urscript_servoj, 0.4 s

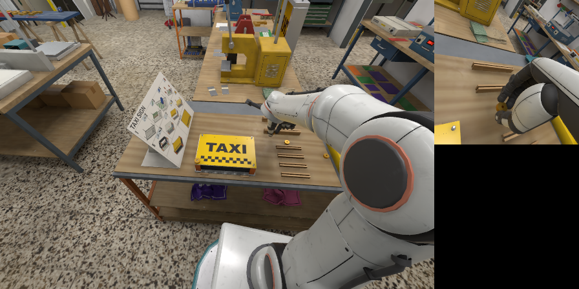R joints -9 3 123 -63 35 74, 616 16 130, 8 -1 -100, 86 -51 8, 15, tips 22 44 177, 33 82 178, 8 79 178, -14 61 80, -31 60 72. Torso joints 507. Base. Head 11 51. Camera 16 172 708, 62 13 -78, 20 -98 0
servoj([-0.1649, 0.0559, 2.1432, -1.0983, 0.6135, 1.2910])
rq_move(227)
set_thumb([0.022, 0.044, 0.177])
set_index([0.033, 0.082, 0.178])
set_middle([0.008, 0.079, 0.178])
set_ring([-0.014, 0.061, 0.080])
set_little([-0.031, 0.060, 0.072])
set_torso([0.507])
set_base([0.000, 0.000, 0.0000])
set_head([0.2001, 0.8874])

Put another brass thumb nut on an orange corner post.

servoj([-0.4098, 0.1058, 2.0627, -1.1645, 0.9639, 1.4733])
rq_move(255)
set_thumb([0.023, 0.061, 0.172])
set_index([0.032, 0.073, 0.175])
set_middle([0.008, 0.072, 0.175])
set_ring([-0.014, 0.061, 0.079])
set_base([0.000, 0.000, 0.0004])
